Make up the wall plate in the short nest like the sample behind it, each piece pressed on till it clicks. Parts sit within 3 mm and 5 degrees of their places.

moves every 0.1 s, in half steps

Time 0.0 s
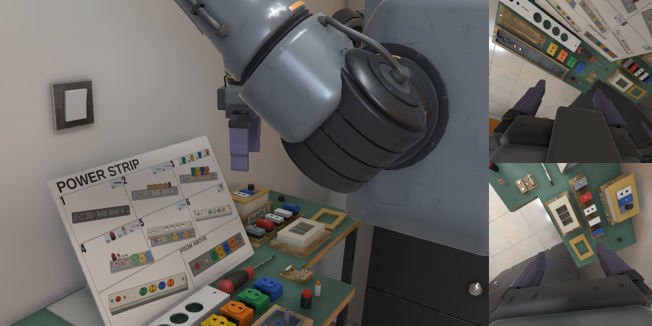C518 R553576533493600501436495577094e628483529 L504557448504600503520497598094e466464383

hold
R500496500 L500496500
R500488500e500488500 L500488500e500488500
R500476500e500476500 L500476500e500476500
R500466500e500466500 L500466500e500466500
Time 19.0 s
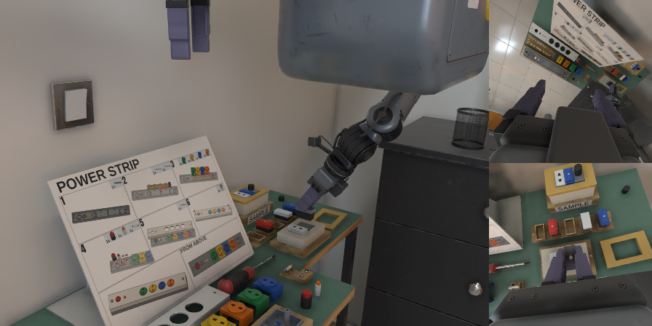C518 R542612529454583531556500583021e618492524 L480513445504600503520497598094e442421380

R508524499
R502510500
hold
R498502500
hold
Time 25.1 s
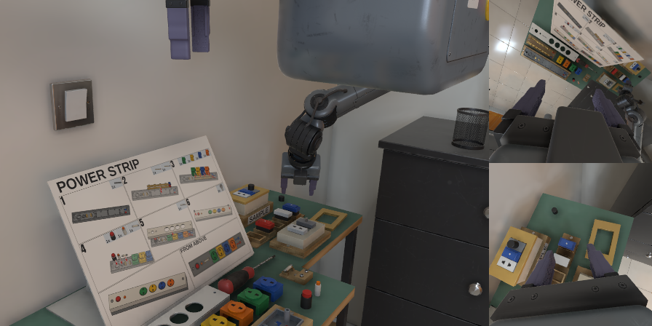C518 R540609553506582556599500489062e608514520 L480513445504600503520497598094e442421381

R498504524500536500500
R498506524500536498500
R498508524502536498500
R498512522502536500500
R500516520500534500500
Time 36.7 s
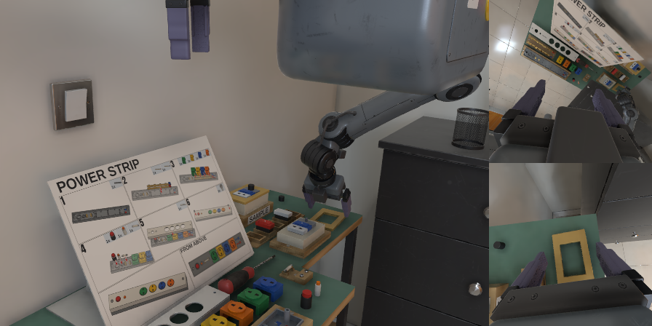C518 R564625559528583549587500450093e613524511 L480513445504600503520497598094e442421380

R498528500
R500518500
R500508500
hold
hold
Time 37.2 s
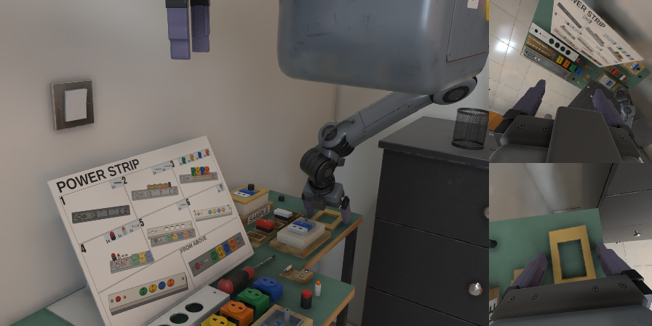C518 R564630559528583549587500450093e611525511 L480513445504600503520497598094e442421380

R500500500500500500460
R500500500500500500460
R500500500500500500460
hold
R500500500500500500460
R500500500500500500490
R500500500500500500490
R500500500500500500490
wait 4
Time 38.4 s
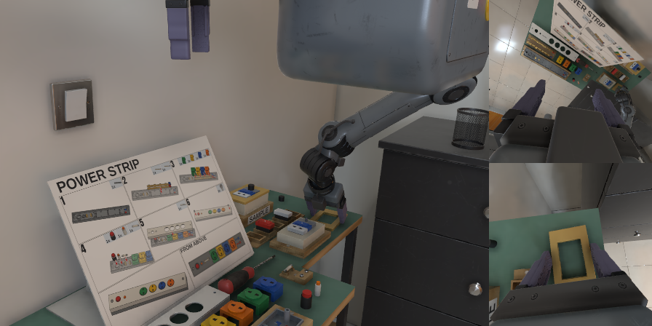C518 R564630559528583549587500450074e611525511 L480513445504600503520497598094e442421380

R500486500
R500468498
R498444494
R493428487
R481426469500502500500
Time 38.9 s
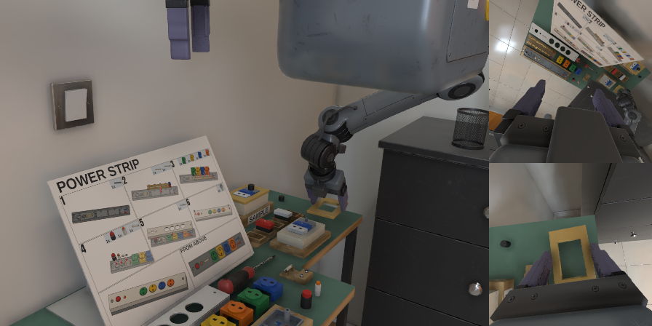C518 R564620558527583549587500451074e615523510 L480513445504600503520497598094e442421380

R470434450500504502500
R458456433500506502500
R449480422500506504500e467600392
R445498414500506504500e465584394
R449506412500508504500e465560419
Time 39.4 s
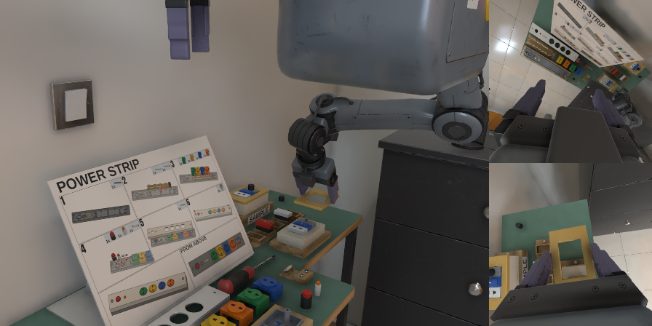C518 R552608539527584547585503447074e611543487 L480513445504600502520497598094e442421380

R450514424500506504500
R459524439500504504500
R475532462
R489536483
R496526496498500500500
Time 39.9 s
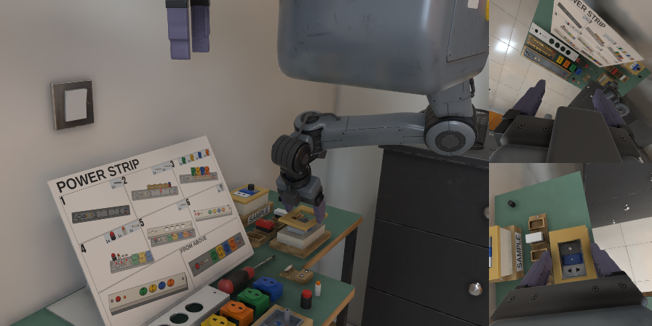C518 R543614525526584547583506444074e605545487 L480513445504600502520497598094e442421381

R500512498
hold
hold
R500502500
R500502500
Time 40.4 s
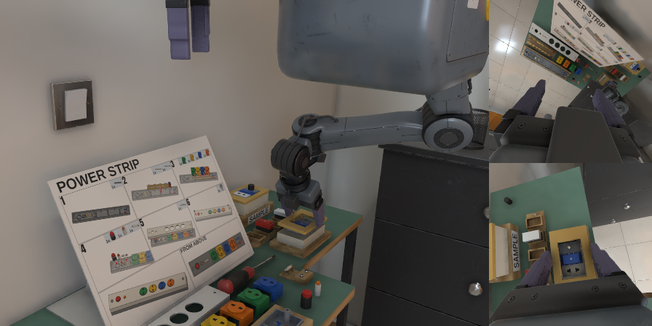C518 R543617524526585546583505444074e605545488 L480513445504600503520497598094e442421380

hold
hold
hold
R500504500500502500500
R500508502
R496506500
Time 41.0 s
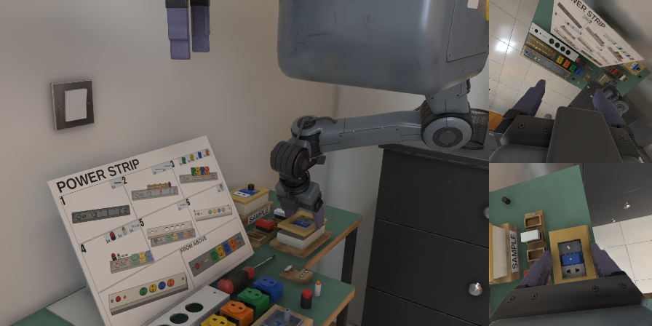C518 R543618525527585546582505443074e605545489 L480513445504600503520497598094e442421380

R492502501
R492502499
R496504500
R498504500
R500504500
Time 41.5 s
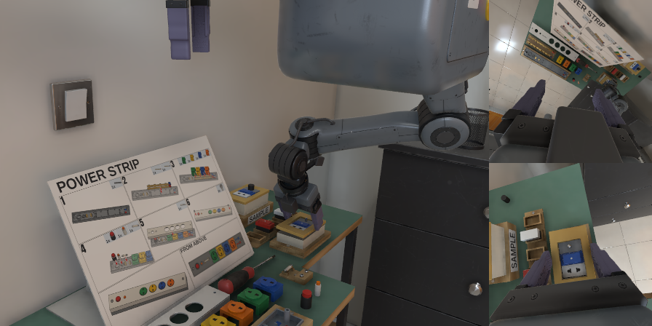C518 R542619524527585546582505443074e603545490 L480513445504600503520497598094e442421380

hold
hold
hold
R500504502502500494500
R500508502501500488500
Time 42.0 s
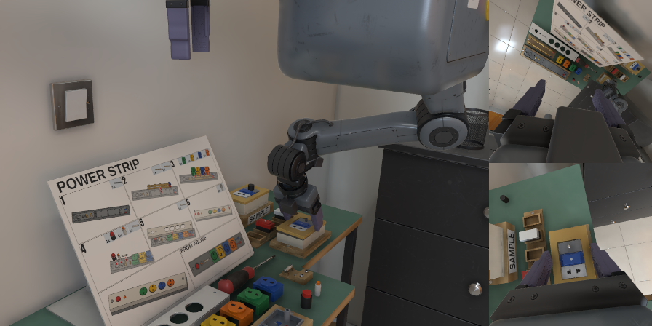C518 R542620525529583547582503443074e603545490 L480513445504600503520497598094e442421380

R498510498499500490500
R498514498
R498518498
R500524498
R498522498
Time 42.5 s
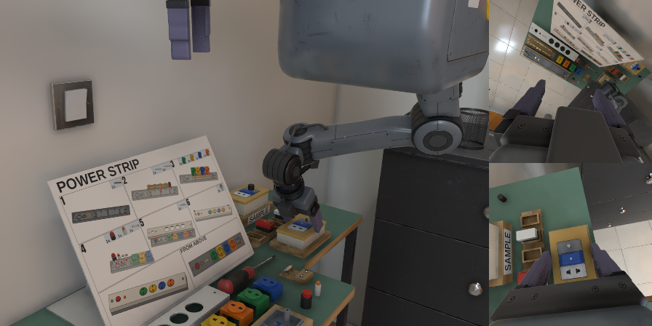C518 R542621525533582547582499443075e600547488 L480513446504600503520497598094e442421381

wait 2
R498512498
R498506500
R498502500
R498500500500500502514
hold
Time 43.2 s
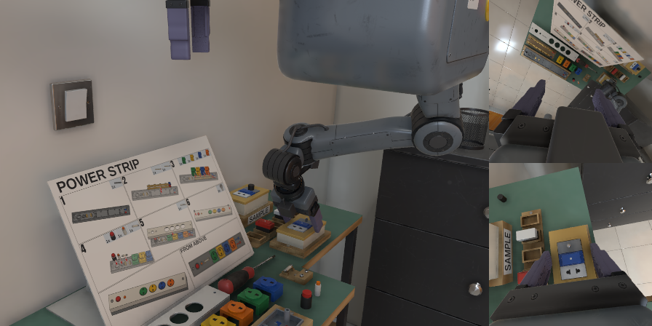C518 R542620525533582547582499443074e600547488 L480513445504600503520497598094e442421380

hold
hold
hold
hold
R500498500
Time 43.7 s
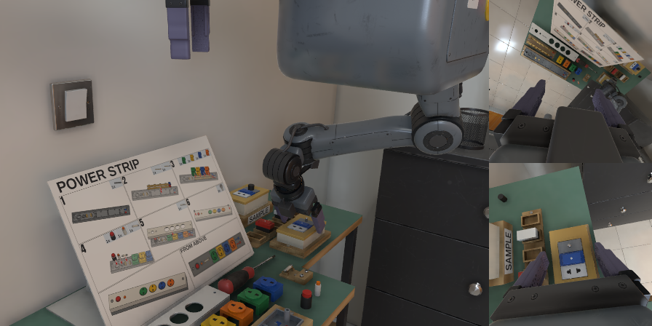C518 R542620525532582547582500443088e600547489 L480513445504600503520497598094e442421380

R500486500
R500472502500498500460
R498460520500490500460
R494452547502482500460
R490462571502474500460
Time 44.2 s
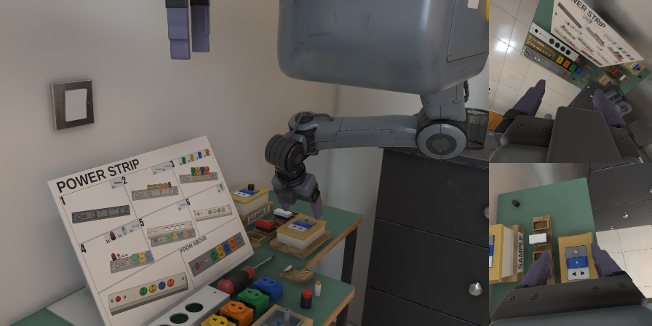C518 R541612530529582549586500449069e602547486 L480513445504600503520497598094e442421380

R487480581502468500471
R487492585504464500500e514388651
R489498587504464500500e510368642
R493502585502466500500
R493502583500466500500
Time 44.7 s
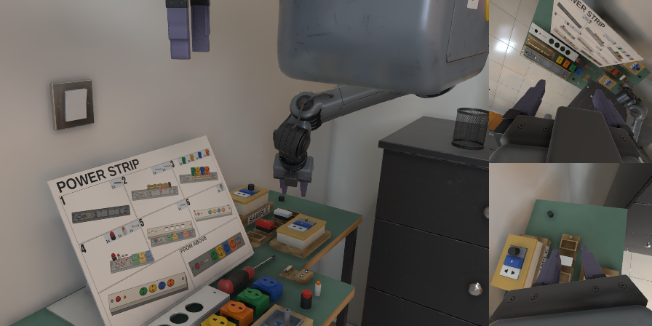C518 R538609553512580559598501480040e604520518 L480513446504600503520497598094e442421380

R491500583500466500500
R487500583502464502500
R485500582504464502500
R487500581504464502500
R485506582502464502500
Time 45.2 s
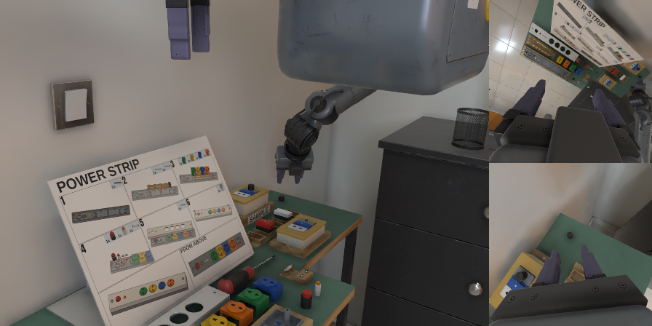C518 R535609577492579561599500513040e605507526 L480513445504600503520497598094e442421380

R486514579502466500500
R487528563502472500500
R490542545502478502500
R494546523502488502500
R497540506500496500500
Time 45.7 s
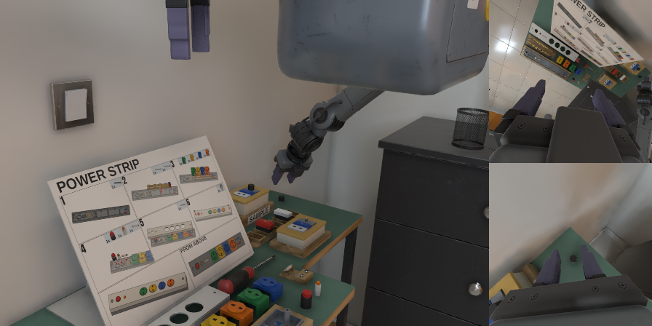C518 R533617593478578559593500536040e600512525 L480513445504600503520497598094e442421380

R498526500500498500500
R500512500
R502506498
hold
hold
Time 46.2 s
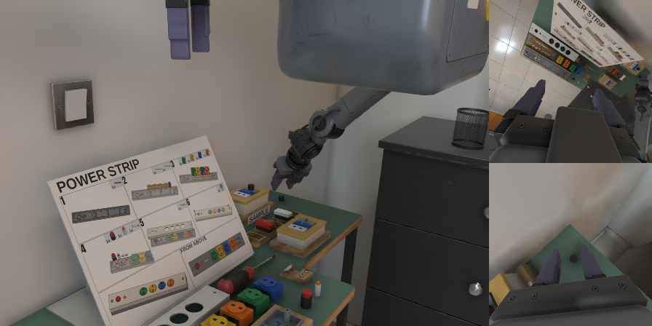C518 R532621592477578559593500536040e598514525 L480513445504600503520497598094e442421380

hold
hold
R500502500
hold
R500500500
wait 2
R500508502
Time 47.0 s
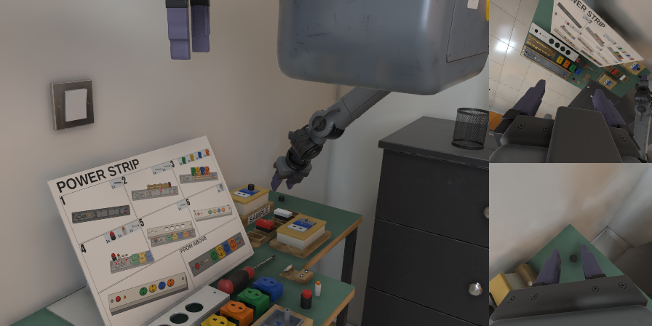C518 R532621592477578559593500536040e598515525 L480513445504600503520497598094e442421380

R500516502
R500526502
R500532502
R500528500
R500518500
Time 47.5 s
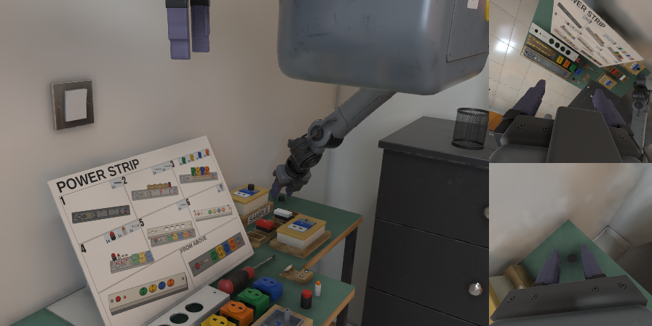C518 R532627593477578559593500536040e595520523 L480513445504600503520497598094e442421380

R500508500
hold
hold
R500500500500500500460
hold
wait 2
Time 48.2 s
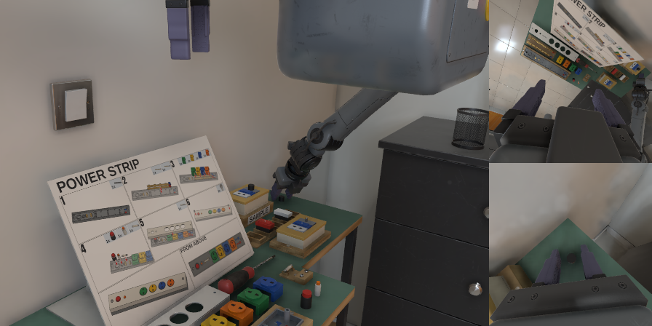C518 R532629593477578559593500536036e594520522 L480513445504600503520497598094e442421380

hold
hold
hold
hold
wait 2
R500488500
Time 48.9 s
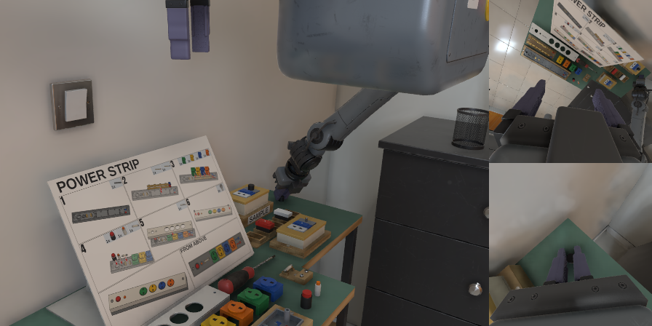C518 R532629593477578559593500536016e594520522 L480513445504600503520497598094e442421380

R500470500
R504444498
R503426492
R504420480
R505424463
